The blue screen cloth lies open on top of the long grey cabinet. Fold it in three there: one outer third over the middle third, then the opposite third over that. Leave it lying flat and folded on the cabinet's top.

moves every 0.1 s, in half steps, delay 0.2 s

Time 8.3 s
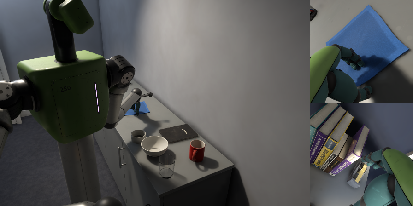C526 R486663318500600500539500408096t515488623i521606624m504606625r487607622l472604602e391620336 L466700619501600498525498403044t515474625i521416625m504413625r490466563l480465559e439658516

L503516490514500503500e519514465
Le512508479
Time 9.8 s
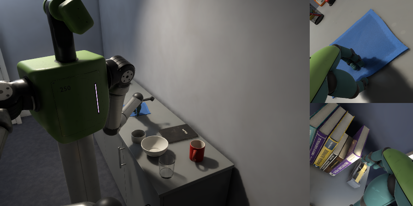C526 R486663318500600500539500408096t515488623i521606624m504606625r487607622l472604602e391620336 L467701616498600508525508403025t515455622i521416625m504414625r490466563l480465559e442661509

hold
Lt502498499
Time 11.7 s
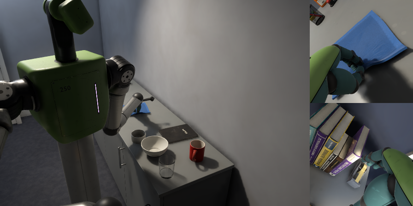C526 R486663318500600500539500408096t515488623i521606624m504606625r487607622l472604602e391620336 L467700616498600509525509404000t521436612i522422627m504421625r490466563l480465559e442661509

Li500514498
Li499514499
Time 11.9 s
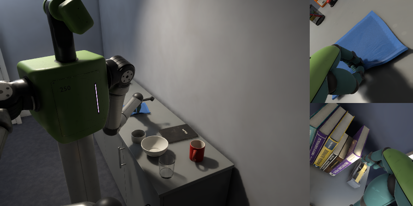C526 R486663318500600500539500408096t515488623i521606624m504606625r487607622l472604602e391620336 L467700617498600509525509404000t521436612i522424627m504422625r490466563l480465559e442661509

Li499514498
Li499514498
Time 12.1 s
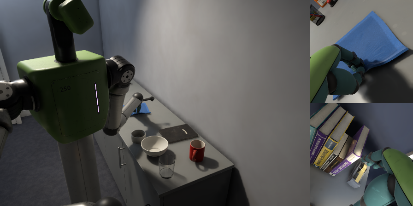C526 R486663318500600500539500408096t515488623i521606624m504606625r487607622l472604602e391620336 L467700617498600509525509404000t521438613i522427628m504422625r490466563l480465559e442661509

Li499514497
hold
L500512496494500500500
L498508500484500497500e513498517
L498504506474500494500e515494537
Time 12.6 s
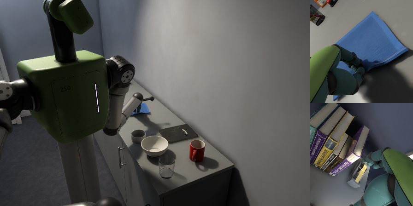C526 R486663318500600500539500408096t515488623i521606624m504606625r487607622l472604602e391620336 L467700617498600508525509404000t521438613i521427628m504422625r490466563l480465559e442661509

L497500508466500493500e510486553
L496498506464500493500i500513498
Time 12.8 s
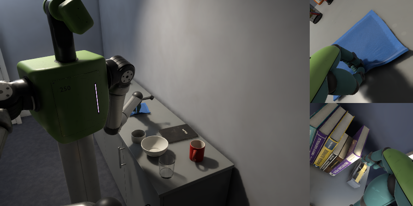C526 R486663318500600500539500408096t515488623i521606624m504606625r487607622l472604602e391620336 L467700617501600500525500403000t520438613i521427627m504422625r490466563l480465559e444660513

L496496506464500493500
L495494508468498493500
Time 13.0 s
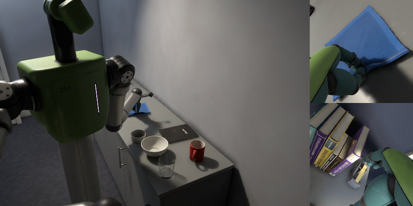C526 R486663318500600500539500408096t515488623i521606624m504606625r487607622l472604602e391620336 L467699618503599488525488404000t521438613i522427627m504422625r490466563l480465559e445658519

L497492512468498493500
L495486516467498491500
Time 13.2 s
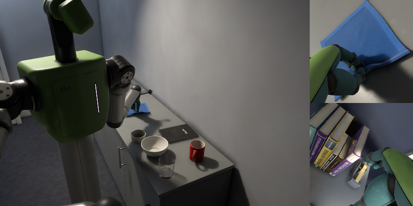C526 R486663318500600500539500408096t515488623i521606624m504606625r487607622l472604602e391620336 L467698618506597477525476406000t521439614i522428628m504422625r490466563l480465559e445656524

L492480525467498491500
L491474535471498492500
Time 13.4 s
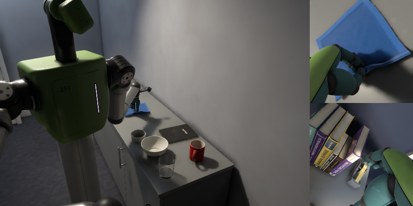C526 R486663318500600500539500408096t515488623i521606624m504606625r487607622l472604602e391620336 L466697619509593465525464410000t521439614i522428628m504422625r490466563l480465559e446653531

L488474545478500494500
L486480551486500497500
